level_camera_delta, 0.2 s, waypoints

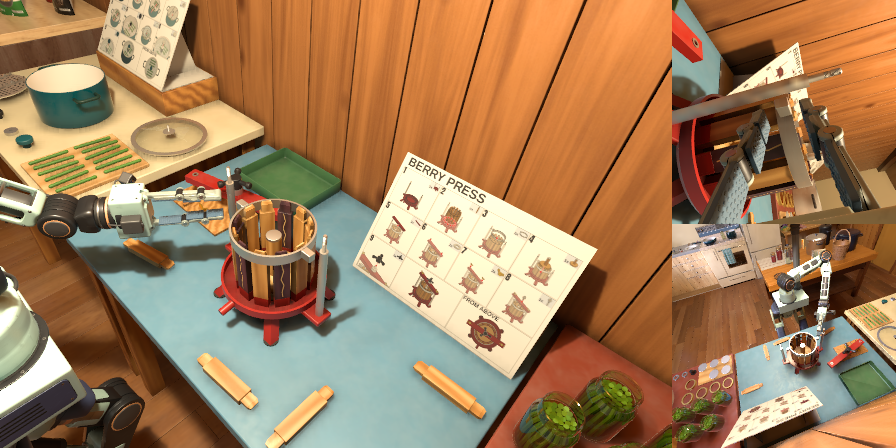R -210 587 705, 98 -1 20, 0 -100 -1, 38. Base. Camera 787, 5 66 75, 100 -7 0

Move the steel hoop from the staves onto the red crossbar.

R511501496498501500500 B500500500
